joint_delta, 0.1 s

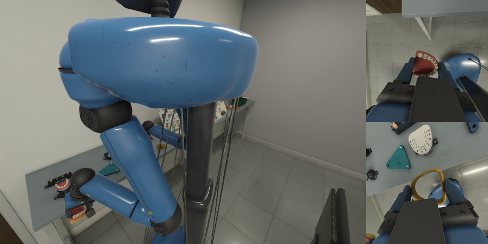R joints 1 -29 137 0 -83 35, 345 -221 1019, 42 -1 -91, -54 -81 -24, 86. L joints 2 -29 137 0 -83 -35, 345 224 1019, 42 1 -91, -50 -83 -24, 62. Torso joints 832. Base. Camera -198 482 1622, 28 -87 -41, -95 -31 1

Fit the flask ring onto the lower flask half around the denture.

R504500500502500496490 L496500500498499504495 B497463486
